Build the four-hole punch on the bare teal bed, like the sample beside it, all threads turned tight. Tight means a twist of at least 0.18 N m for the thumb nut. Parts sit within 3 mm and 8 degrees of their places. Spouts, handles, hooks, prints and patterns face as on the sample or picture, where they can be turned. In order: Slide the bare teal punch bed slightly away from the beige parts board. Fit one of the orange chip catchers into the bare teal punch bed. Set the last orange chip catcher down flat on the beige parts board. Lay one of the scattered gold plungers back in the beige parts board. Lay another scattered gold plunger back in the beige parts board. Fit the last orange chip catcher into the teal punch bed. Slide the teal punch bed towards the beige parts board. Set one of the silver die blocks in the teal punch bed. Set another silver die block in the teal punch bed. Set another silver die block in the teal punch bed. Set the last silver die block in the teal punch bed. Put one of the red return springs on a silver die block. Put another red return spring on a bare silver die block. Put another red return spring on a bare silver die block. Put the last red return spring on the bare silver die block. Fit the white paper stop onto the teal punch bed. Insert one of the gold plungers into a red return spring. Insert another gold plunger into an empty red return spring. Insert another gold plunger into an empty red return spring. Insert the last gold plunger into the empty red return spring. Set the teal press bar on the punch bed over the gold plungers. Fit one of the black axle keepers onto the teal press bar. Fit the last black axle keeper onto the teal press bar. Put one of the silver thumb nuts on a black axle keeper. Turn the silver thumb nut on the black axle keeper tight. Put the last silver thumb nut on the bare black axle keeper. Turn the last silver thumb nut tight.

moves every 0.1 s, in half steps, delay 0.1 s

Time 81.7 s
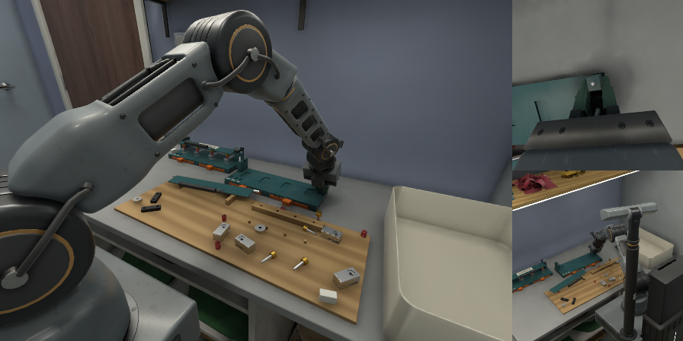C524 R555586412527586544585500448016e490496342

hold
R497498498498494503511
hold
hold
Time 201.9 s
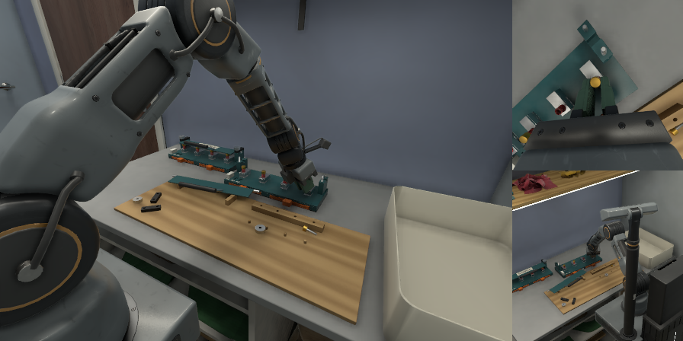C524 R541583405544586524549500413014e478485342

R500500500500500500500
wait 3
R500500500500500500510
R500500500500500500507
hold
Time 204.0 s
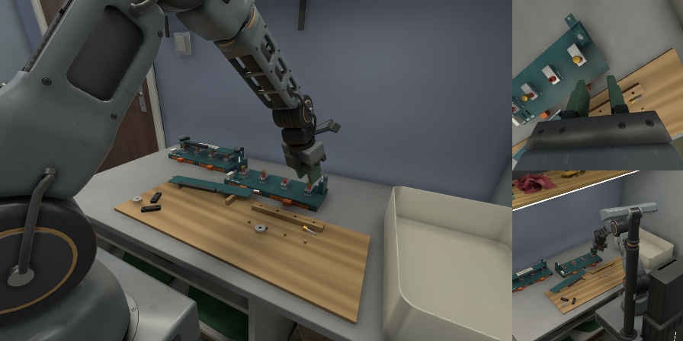C524 R538568389531592523559500419036e473473328

R486518405480474522500
R487530413480474519500
R488544422478474518500
R491550447478474518500
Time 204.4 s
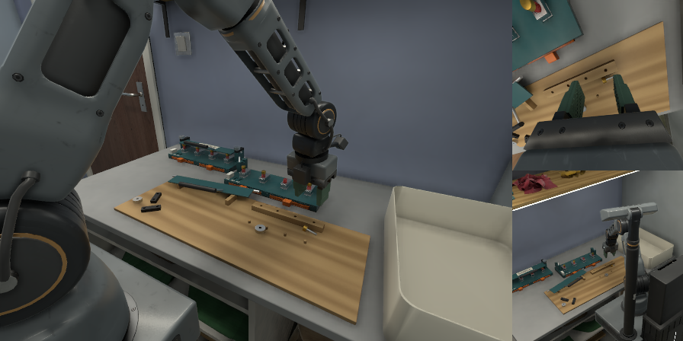C524 R535572369512598513574500432049e475471322

R494546472479476517500
R497530490484486510500
hold
hold
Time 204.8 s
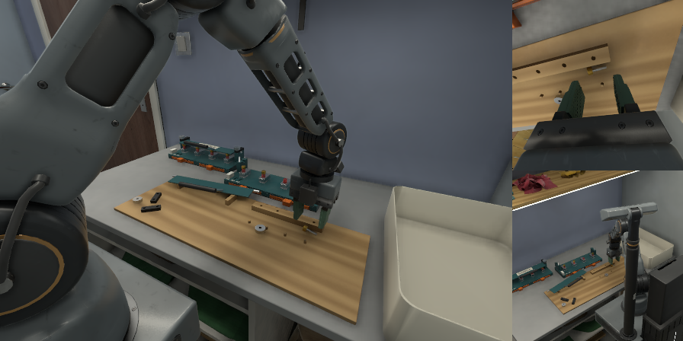C524 R533581361500600500584500445049e481475324

hold
R500516500501504498500
R498530499501508498500
R498538499
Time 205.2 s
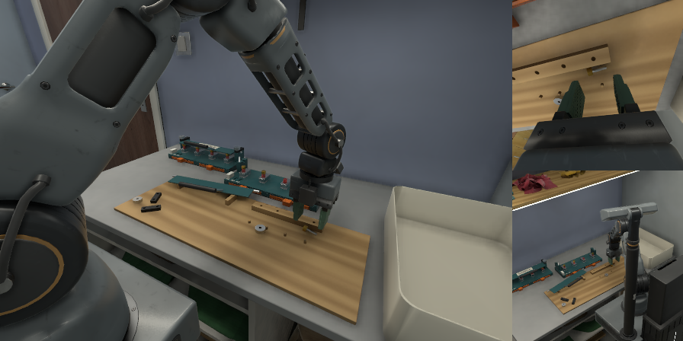C524 R533582361500600500583500444049e481476325

R500538500
R500532500
R500522500
hold
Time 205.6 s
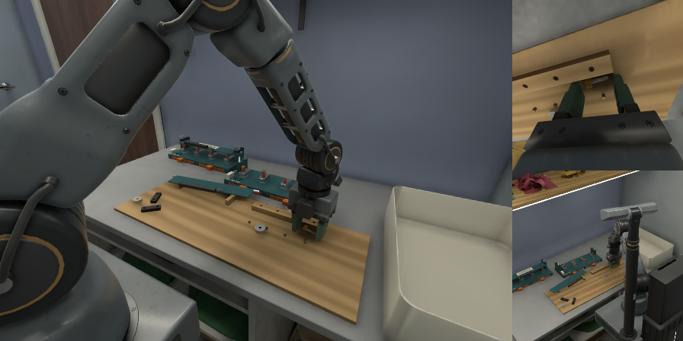C524 R533590361500600500582500442049e484479327

R500504500
R500500500500500500483
hold
hold
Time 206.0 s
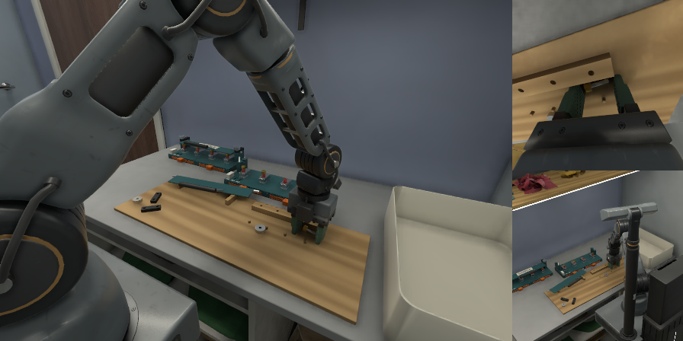C524 R533591361500600500582500442045e485480327

hold
hold
hold
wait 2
R500486497
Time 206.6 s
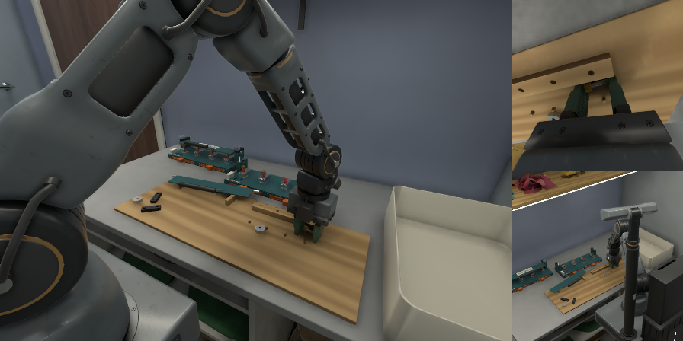C524 R533591361500600500582500442035e485480327

R498472496500502500500
R490470487500514500500
R480478477500526500500
R475488470500532500500
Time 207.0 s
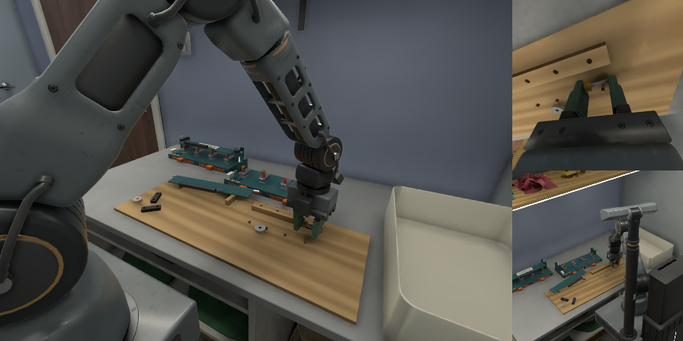C524 R531586358500600500575500434035e481476324

R474496469500532500500
R474500469500532500500
R474500469500532500500
R474500469499532502500
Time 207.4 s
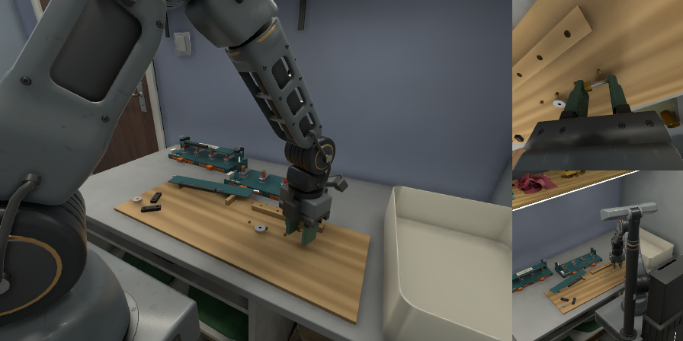C524 R526585353501600500560500420035e478473321

R474500469499532502500
R475504470500532500500
R477508471500534500500
R484516482500534500500
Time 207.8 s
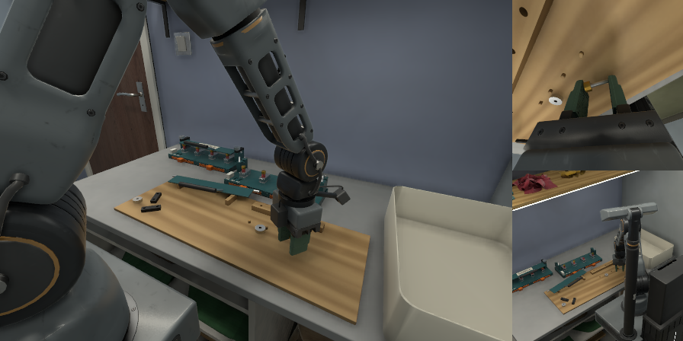C524 R520586346500600500538500408035e475470318

R492522491500530500500
R498524496500518500500
R498520499
R500512500
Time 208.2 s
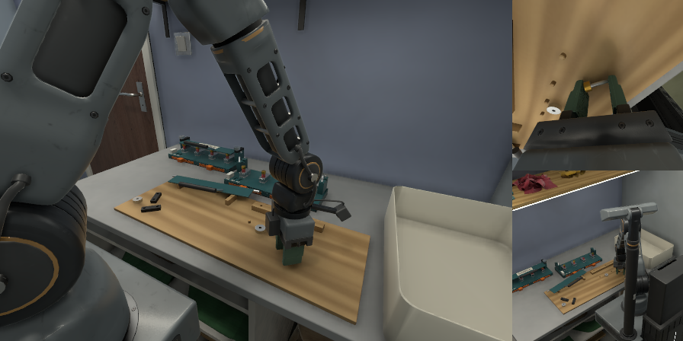C524 R518591344500600500521500402035e477471318

hold
hold
R500500500
R500500500500500500510
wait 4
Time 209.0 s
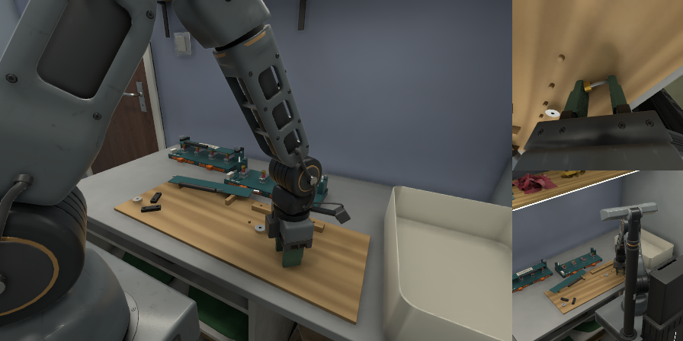C524 R518591344500600500521500402037e477471319

hold
hold
hold
R500476500
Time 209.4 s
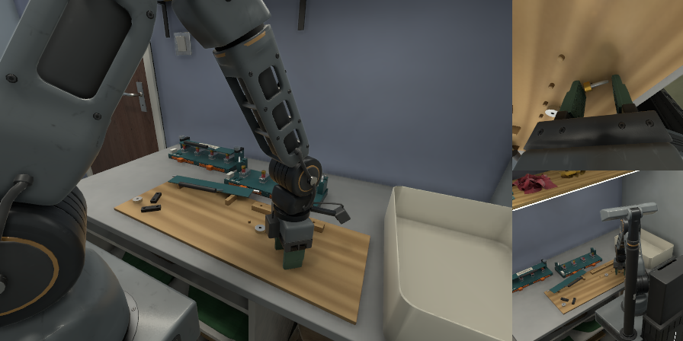C524 R518591344500600500521500402045e477471319

R500456500499496502500
R498462499498482509500
R497482500495466516484
R497490500491458521500
